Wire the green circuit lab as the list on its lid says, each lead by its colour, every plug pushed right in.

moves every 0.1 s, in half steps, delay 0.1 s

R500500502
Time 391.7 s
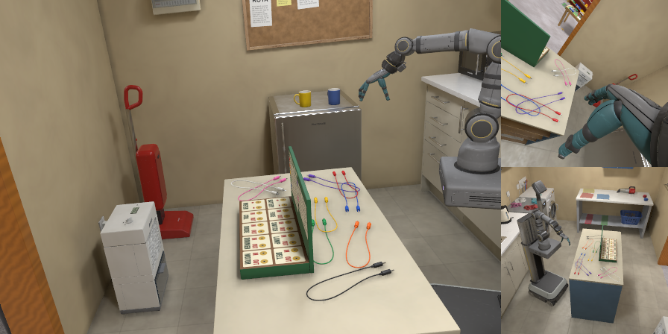C522 R614606659500600500405500531081t513490603i518589604m503590605e705562609

Rm500499500
Ri498500500m500484499
Ri496500500m500463488
Ri496500500m501452468
Ri497500500m502462462
Rm502482471
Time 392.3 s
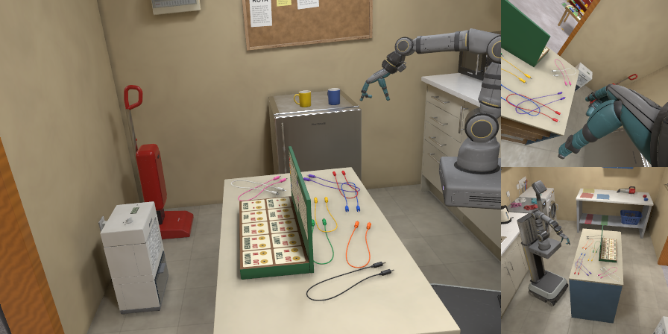C522 R614606659500600500405500531066t513490603i514589604m504547587e705562609

hold
Rm500498494
Rm500500496
R492500501496502499500t500506501i499495501m500500497
R479502503488508500500t500511501i499489501
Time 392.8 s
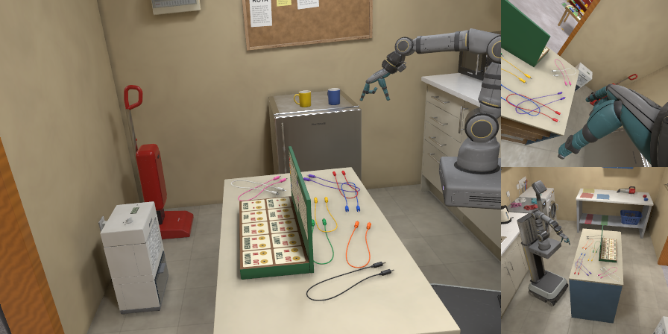C522 R614606659500600500405500531061t513489603i513589604m505536564e705562609

R461506503474516500500t500512501i500488501
R444508507457528501500t500513500i500487500
R434512509443538500500t500512500i500488500
R429512510433544501500t500513500i500488500
R431514511427548500500t500513500i500488500
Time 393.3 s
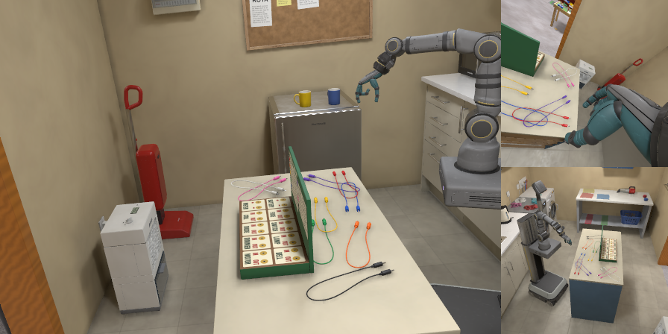C522 R607607659499598482409507542037t513505604i513572605m505537563e696561613

R433514511425548501500t500507500i500494500m500500499
R436514509423550501500t501521496i502480496m500500497
R436514509423550501500t500499500i500497500m500499500
R434516509425550501500t500501500i500498500m500500501
R430516506429548502500t499494501i499507501
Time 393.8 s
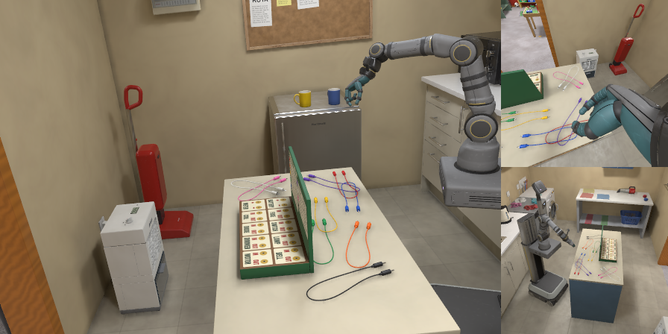C522 R594609659485578439426533559008t513525603i514553604m505537561e681563622

R434516505439540502500
R445512503453530502500i500502500
R461508501469520501500
hold
hold
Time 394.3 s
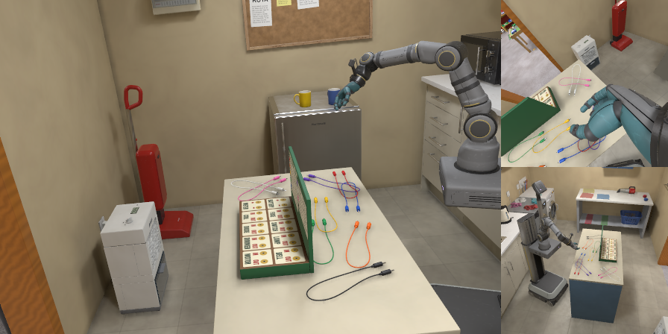C522 R581611659466549420442556559017t512519604i513559605m505537563e672567628

R496500501
hold
hold
hold
B501498501
B504491505
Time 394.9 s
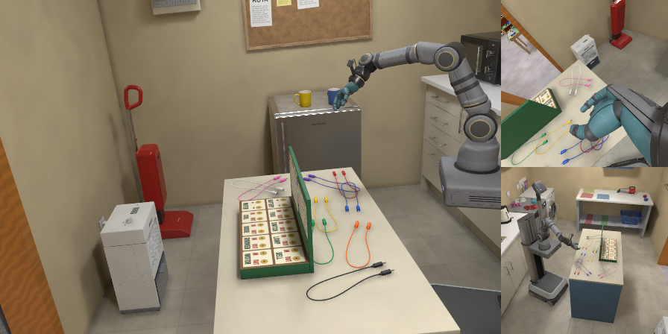C522 R580611659465547419442557559017t512519604i513559605m505537563e671568629

B509481510
B514471515
B518463520
B522456524
B526449528
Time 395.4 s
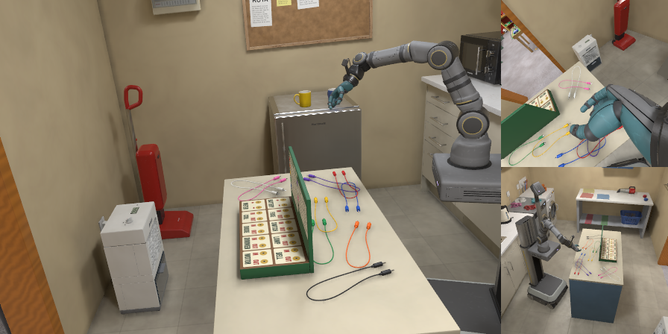C522 R576611667469548418440557556017t512519604i513559605m505537563e669568639

B529444531
B531439534
B533437535
B533435536
B533436535
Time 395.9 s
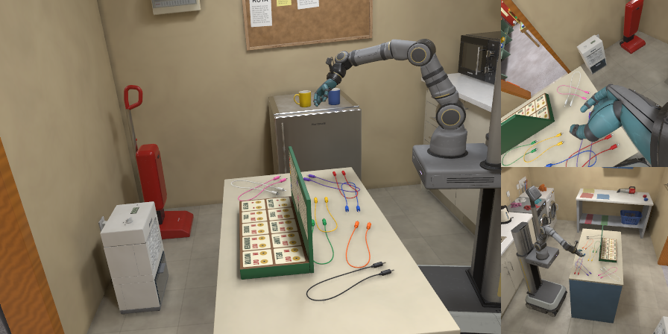C522 R566611682477548415434557549017t512519604i513559605m505537563e660568666

B532437534
B531441533
B528445531
B525451527
B521457523
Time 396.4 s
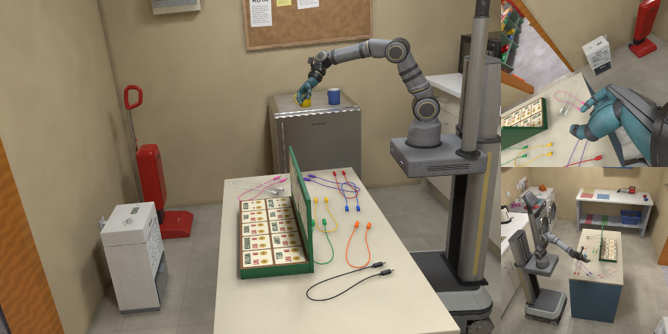C522 R550611701489547413428557540017t512519604i513559605m505537563e647568694

B517465519
B512474514
B508484509
B504493505
B501497504
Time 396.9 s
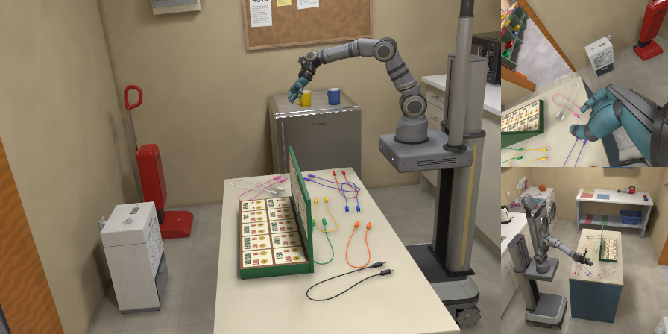C522 R543611708493547412426557536017t512519604i513559605m505537563e639568708

B500495509
B500491516
B500487524
B500483530
B500479537
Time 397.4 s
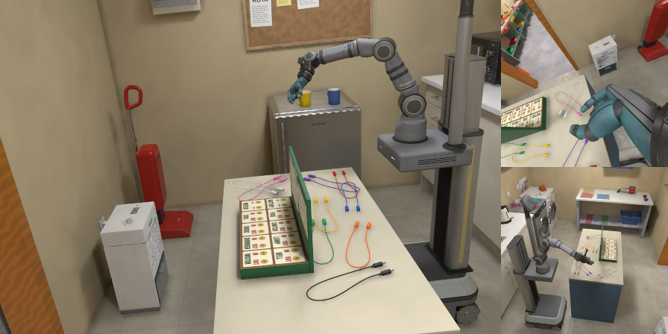C522 R542611704498548412424557532017t512519604i513559605m505537563e638568710

B501475544
B501472550
B502469556
B502466561
B502463567
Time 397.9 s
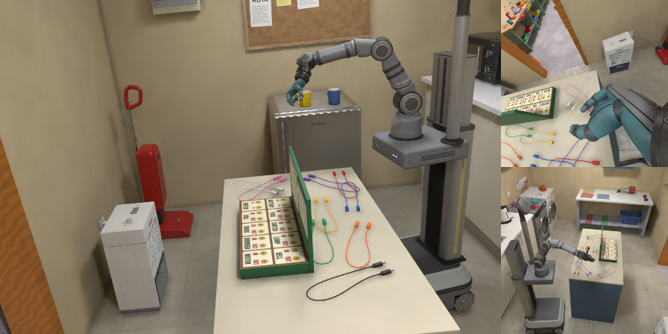C522 R543611694513548413420557519017t512519604i513559605m505537563e636568715

B502460571
R500500502 B503458576
B504456579
B504454582
B504453585
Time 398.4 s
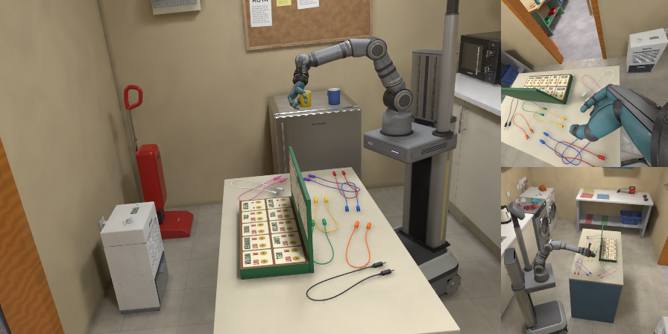C522 R546611679535548419418557498017t512519604i513559605m505537563e631568724

B504452588
B504451589
B504450590
B504450590
B504450590
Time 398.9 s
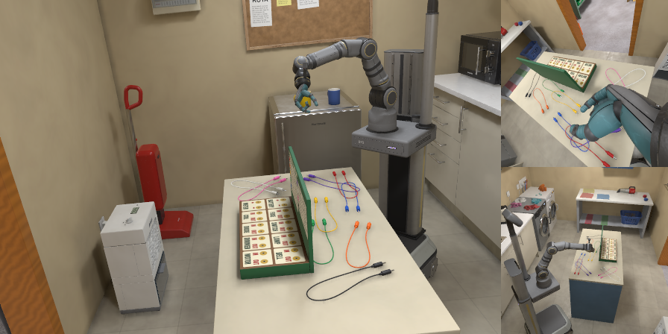C522 R555611662559548434423557472017t512519604i513559605m505537563e622568731

B504450589
B504451588
B504452587
B503453584
B503455581
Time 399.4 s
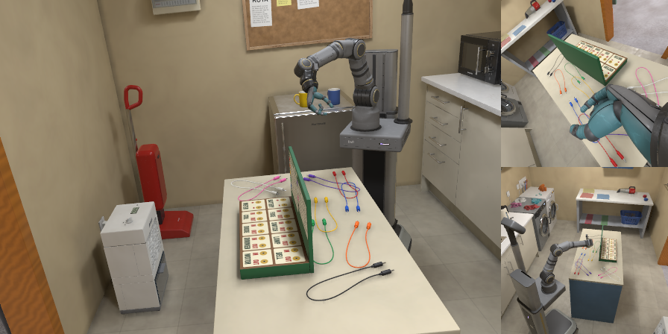C522 R568611651575548453434557452017t512519604i513559605m505537563e611568736

B503457578
B503459574
B503461569
B502464564
B502468559
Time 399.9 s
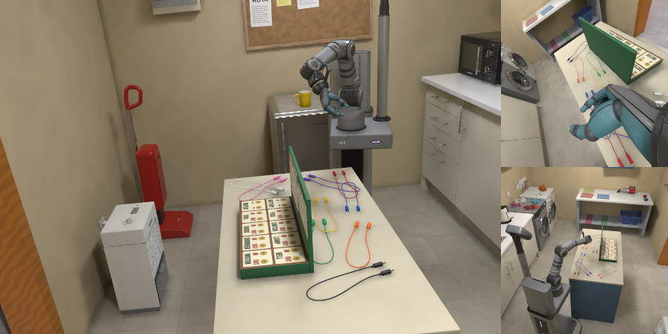C522 R583611643585548477451557434017t512519604i513559605m505537563e601568737

B501471554
B501474547
B501477541
B501481534
B500484528
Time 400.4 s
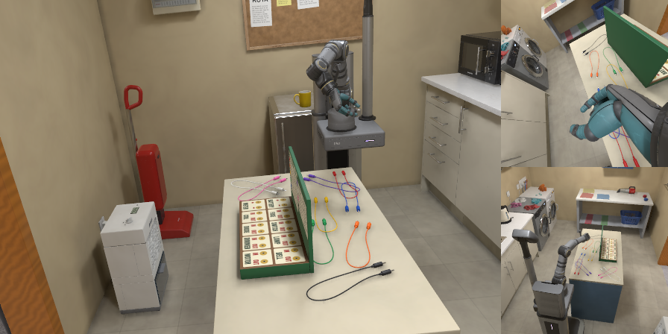C522 R593611641588548492463557427017t512519604i513559605m505537563e594568736

B500488521
B500492514
hold
B500497502
B501492500
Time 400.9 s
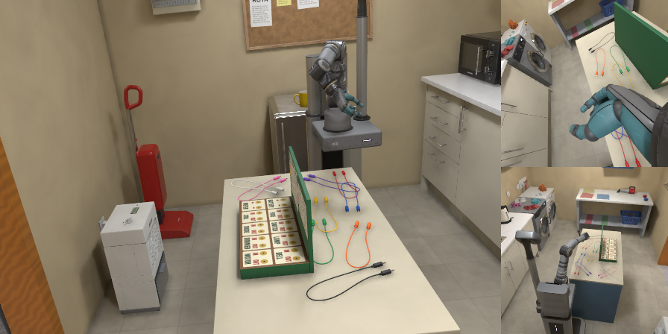C522 R596611640588548497467557425017t512519604i513559605m505537563e591568736

B501483500
B501474500
B501466500
B502459500
B502453500
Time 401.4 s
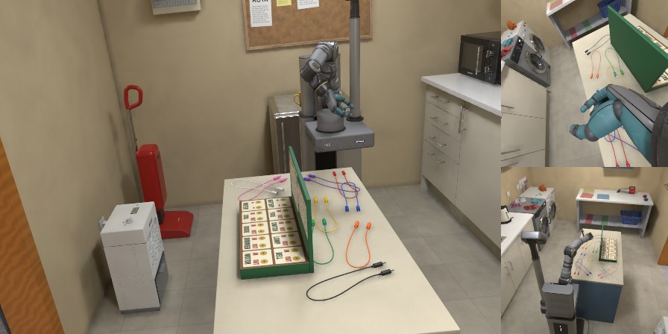C522 R585611639588548497467557425017t512519604i513559605m505537563e582568735

B502447500
B503441500
B503436500
B503432500
B503429500
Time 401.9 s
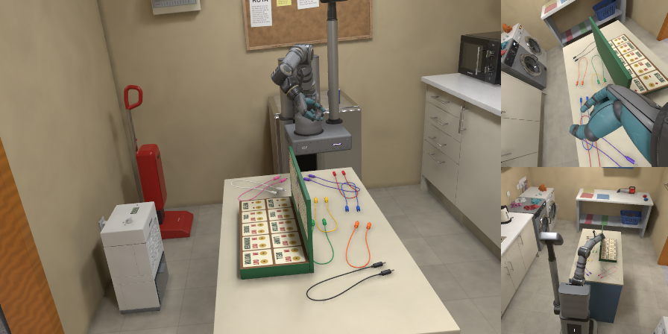C522 R556611636588548497467557425017t512519604i513559605m505537563e554568732

B504426500
B504424500
B503423500
B503424500
B503425500
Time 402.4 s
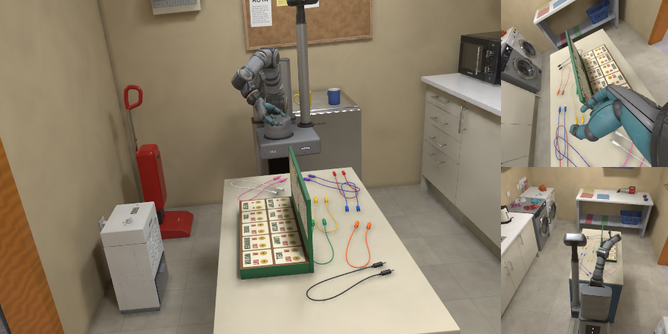C522 R518611632588548497467557425017t512519604i513559605m505537563e517568728

B503427500
B503429500
B503433500
B503437500
B503442501
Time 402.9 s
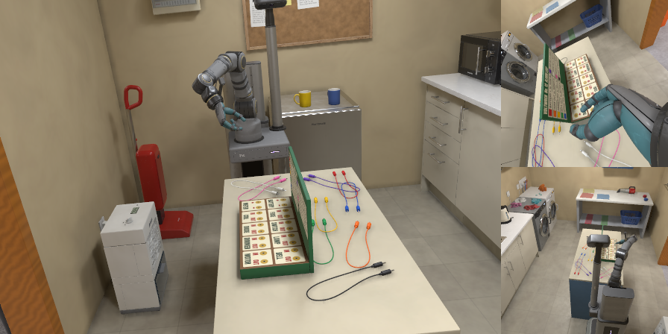C522 R485611628588547497467557425017t512519604i513559605m505537563e480568724

B503448501
B502455500
B502462500
B501469500
B501476500
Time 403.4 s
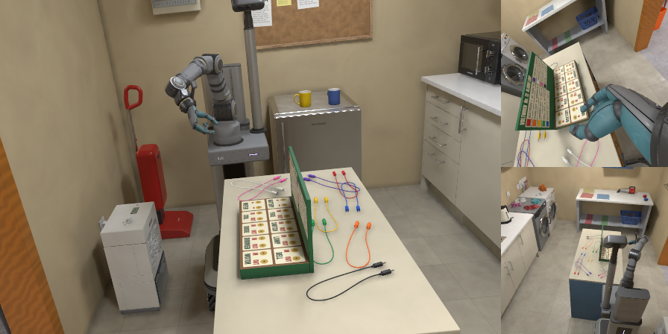C522 R458611625588547497467557425017t512519604i513559605m505537563e454568721

B500484500
hold
hold
hold
hold
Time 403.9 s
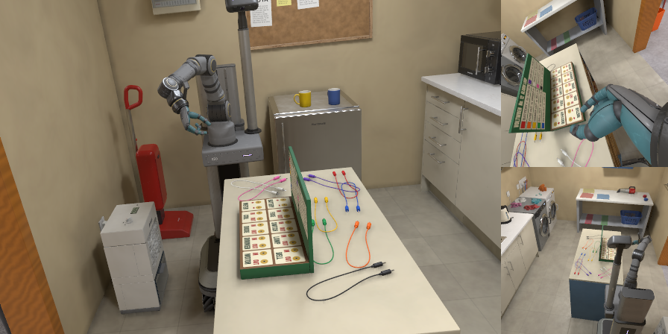C522 R453611625588548497467557425017t512519604i513559605m505537563e447568720

hold
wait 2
R504510489
R511524473
R521550447
R530572420
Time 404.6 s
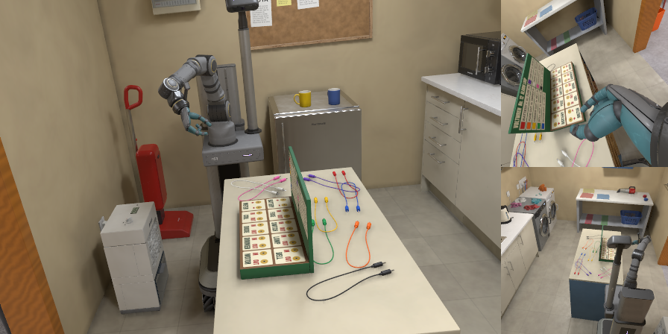C522 R453612624588548497467557425017t512519604i513559605m505537563e447568719

R540592399
R543602390
R546606388
R545602394
R537582415
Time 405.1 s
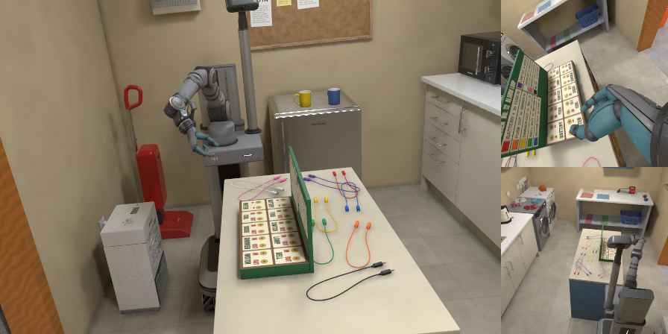C522 R459626608588548498467557425017t512519604i513559605m505537563e447580703

R525558439
R514534464
R508518479
hold
hold
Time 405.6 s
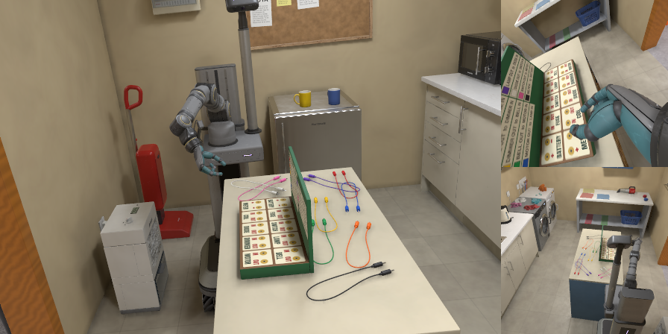C522 R465640594588548498467557425017t512519604i513559605m505537563e447594693

hold
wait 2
R485502507502502502500
R467504517503506507500
R433510535503510517500
R406514553503512527500
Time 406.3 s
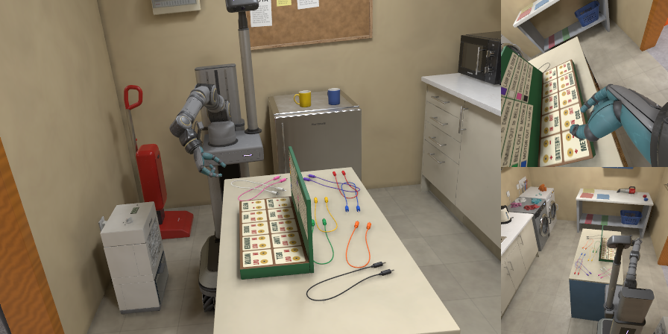C522 R464641594587548497466557425017t512519604i513559605m505537563e447593693

R381518567503510541500
R367518575501508551500
R361518578498502560500
R359520577497496566500
R361520578498490573500
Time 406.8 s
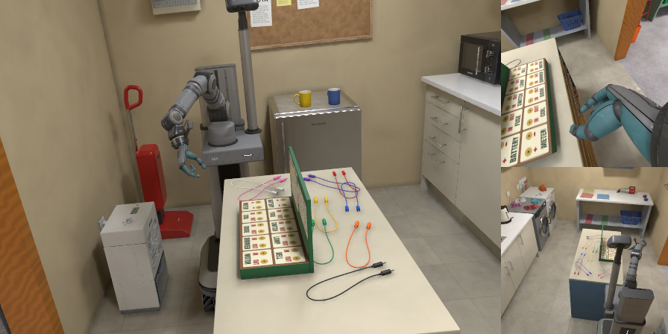C522 R442645606572569492448546429017t512519604i513559605m505537563e447582701

R361522578497484577500
R361520578498476581500
R361522578500470581500
R363522576504466582500
R365524576506462580500
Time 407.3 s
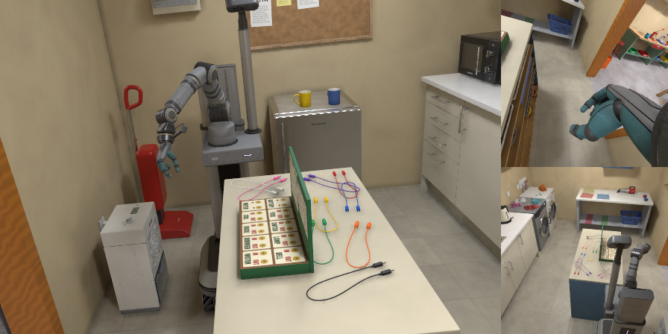C522 R414650621530595496440516422017t512519604i513559605m505537563e448574710

R363526576509460577500
R363528576512458573500
R363528576512458569500
R365528576513458563500
R370528573513460555500
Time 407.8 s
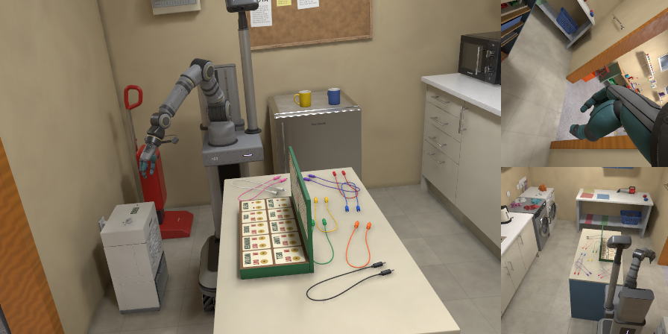C522 R386655636480598502461494408017t512519604i513559605m505537563e443572715

R374526570514464549500
R377526568513466543500
R375524568511468541500
R368526573510470538500
R363526576508474536500
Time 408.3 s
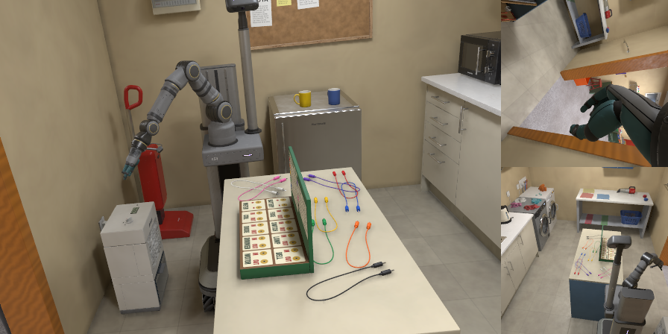C522 R361661650449586502487495401017t512519604i513559605m505537563e426573723

R361526576509478532500
R368524573505484527500
R390518560504488521500
R419514545502494514500
R453508526
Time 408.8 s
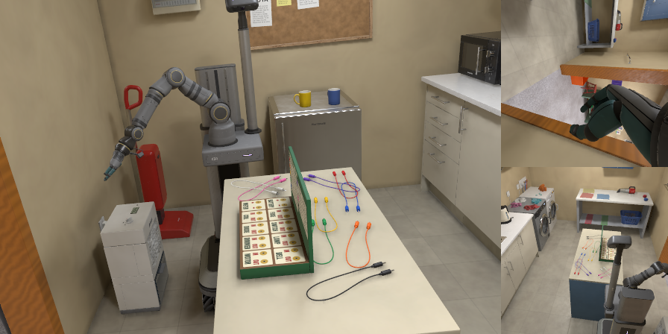C522 R335665664432573498502499400017t512519604i513559605m505537563e407582737

R478504512501498504500
hold
hold
hold
hold
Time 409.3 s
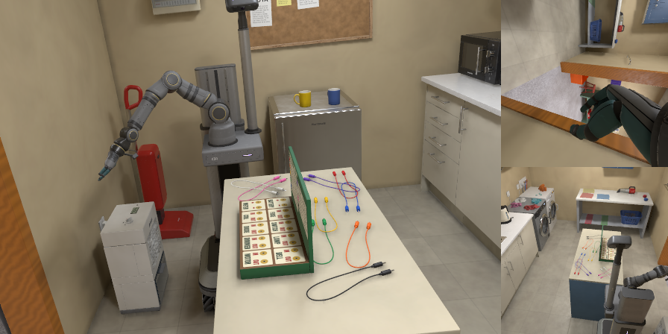C522 R329666667429571497504500400017t512519604i513559605m505537563e403586741

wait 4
B500502500
B500507500
R502498498 B499514499
B498523499
B498531499
R504498499 B498538498
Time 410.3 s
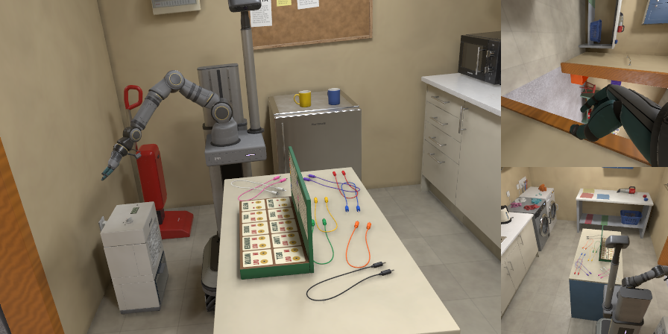C522 R332666668430571497504500400017t512519604i513559605m505537563e408586741

B498544498
B497551498
B496557497
B496562497
B496567497
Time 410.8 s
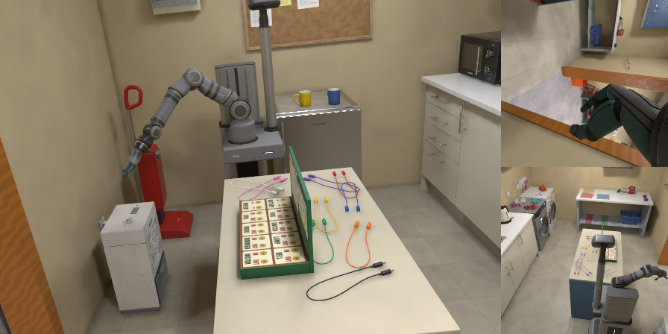C522 R356666671430571498503500400017t512519604i513559605m505537563e431586744

B496570497
B496573496
B496575496
B496577496
B495577497
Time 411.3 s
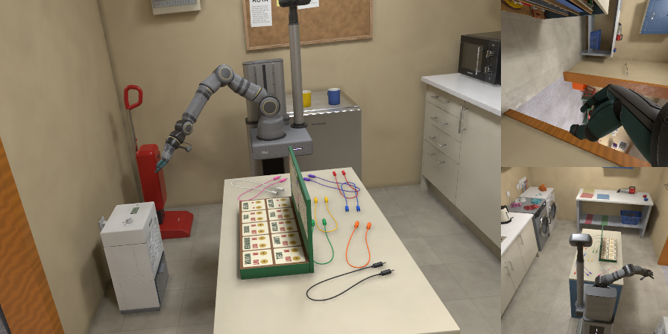C522 R391666677429571499502500400017t512519604i513559605m505537563e467586749

B495576497
B496574497
B496572496
B496569496
B496565497
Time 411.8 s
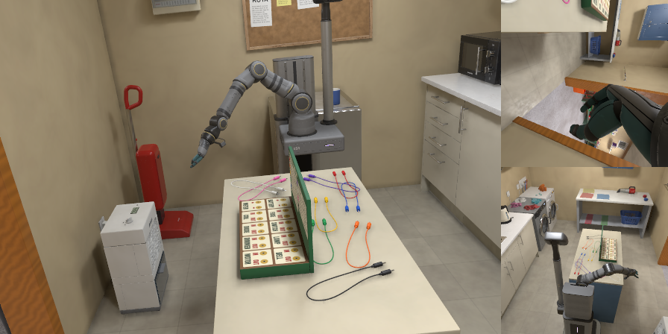C522 R428666682429571499501500400017t512519604i513559605m505537563e505586753

B497560498
B497555498
B497549497
B497542498
B498535498
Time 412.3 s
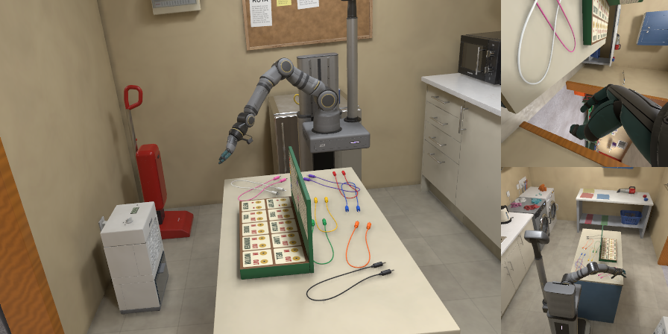C522 R458666686429571500500500400017t512519604i513559605m505537563e535586756

B498528499
B499520499
B499512500
B500505499
B500503495
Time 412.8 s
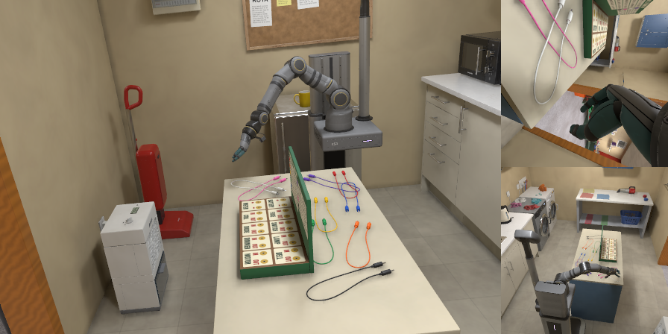C522 R470666687429571500499500400017t512519604i513559605m505537563e548586757

B500506489
B500510482
B500515475
B501519467
B501523460
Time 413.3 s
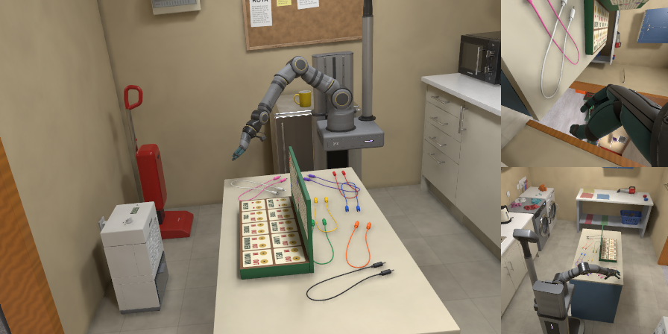C522 R470666694430571504495500400017t512519604i513559605m505537563e551586760

B501526454
B501529448
B502533442
B502536436
B502539431
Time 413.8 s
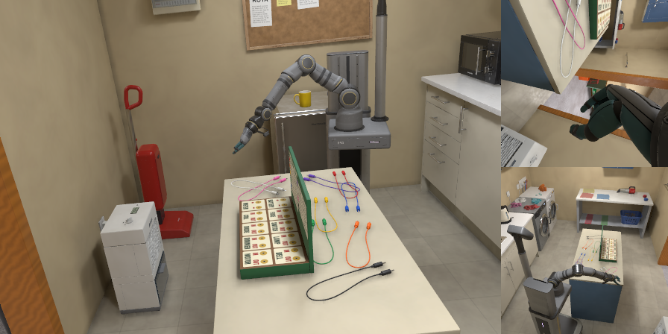C522 R471666716431571516478500402017t512519604i513559605m505537563e562586767

B503541427
B503544423
B503546419
B503547416
B504548414
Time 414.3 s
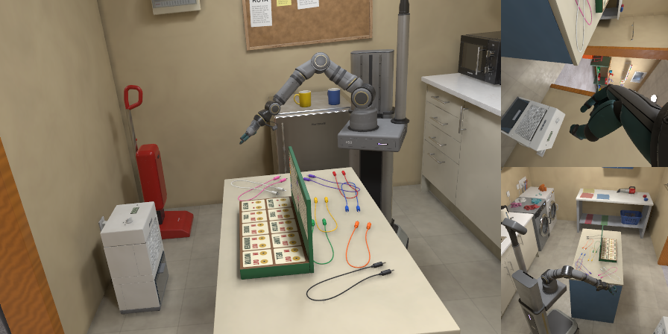C522 R480666749438571533453500412017t512519604i513559605m505537563e582586775

B504550412
B505551410
B505551410
B504551410
B504550410
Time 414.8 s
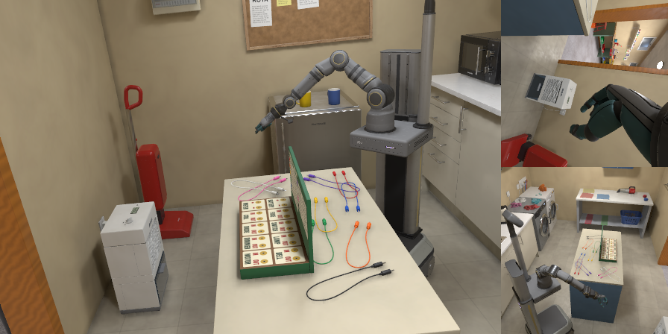C522 R502666783451571551428500430017t512519604i513559605m505537563e606586777

B504550411
B504549413
B503548416
B503546419
B503544422
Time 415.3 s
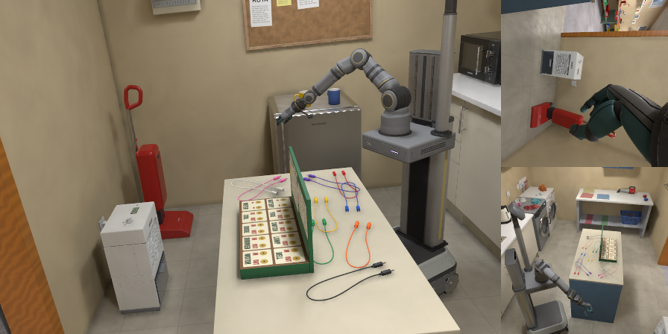C522 R530666807467571562412500453017t512519604i513559605m505537563e631586771

B503541426
B503539431
B503536436
B502534441
B501530446
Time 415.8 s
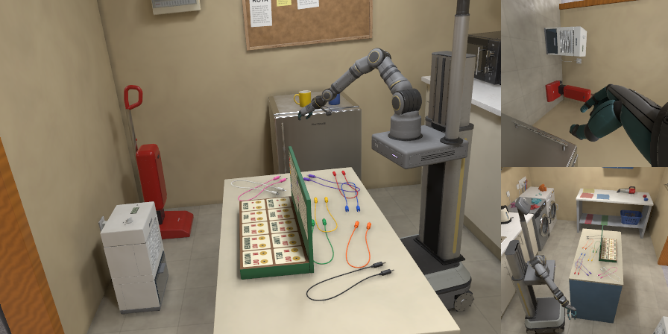C522 R564666823486571569402500480017t512519604i513559605m505537563e648586761

B501527453
B501523459
B501519466
B500515473
B500511481
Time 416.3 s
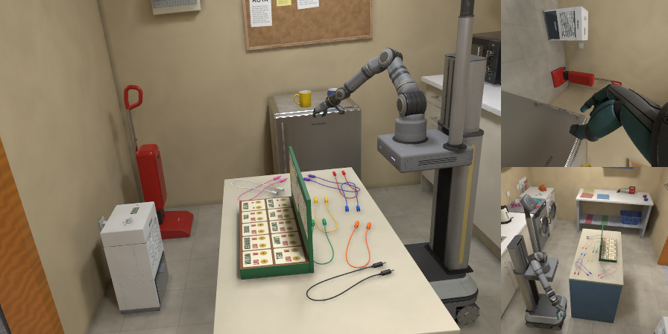C522 R585666827498571571400500496017t512519604i513559605m505537563e658586752

B500507488
B500503494
B500504498
B501510500
B501518501
